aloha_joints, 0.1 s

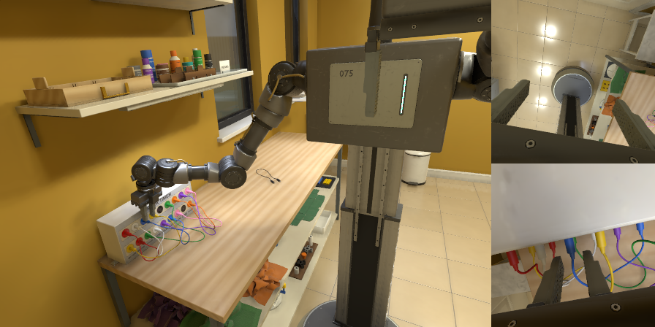R joints 14 27 44 78 13 -97 26, 367 -727 157, 2 -20 -98, -100 -4 -1, 27. L joints 138 -1 -133 65 -78 61 143, 575 127 642, 0 0 -100, 0 -100 0, 110. Torso joints 931. Base. Camera 942 118 717, -78 -51 -38, -52 85 -8
[2.416, -0.011, -2.323, 1.139, -1.357, 1.059, 2.494, 1.00, 0.246, 0.465, 0.763, 1.353, 0.225, -1.698, 0.460, 0.24, 0.931, 0.000, 0.000, 0.000]

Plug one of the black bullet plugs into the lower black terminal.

[2.418, -0.009, -2.319, 1.143, -1.358, 1.056, 2.497, 1.00, 0.089, 0.395, 0.700, 1.634, 0.273, -1.782, 0.531, 0.24, 0.931, 0.000, 0.000, 0.000]
